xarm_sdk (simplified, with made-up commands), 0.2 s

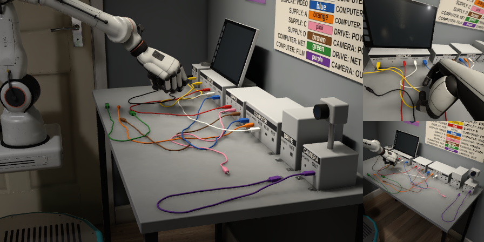R 582 -58 854, 18 32 -93, 83 -55 -3, 6, tips 24 47 154, 25 87 157, 9 62 105, -14 57 94, -30 55 84. Base. Camera 189 -1816 1327, 23 92 -31, 97 -24 -1
arm.set_servo_cartesian([581.9, -57.7, 853.9, -178.2, -21.6, 55.9])
arm.set_gripper_position(40)
arm.move_thumb(24.3, 46.7, 154.4)
arm.move_index(25.4, 87.1, 156.7)
arm.move_middle(9.0, 61.7, 105.4)
arm.move_ring(-14.3, 57.0, 93.9)
arm.move_little(-30.1, 55.4, 84.5)
base.move(0.0, 0.0, 0.0)

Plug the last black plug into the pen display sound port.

arm.set_servo_cartesian([588.7, -30.4, 864.4, -178.8, -22.0, 54.3])
arm.set_gripper_position(42)
arm.move_thumb(24.6, 46.5, 154.6)
arm.move_index(25.1, 87.1, 156.6)
arm.move_middle(9.0, 61.8, 105.3)
arm.move_ring(-14.4, 57.0, 93.8)
arm.move_little(-29.6, 55.5, 84.4)
base.move(0.0, -0.2, 0.0)
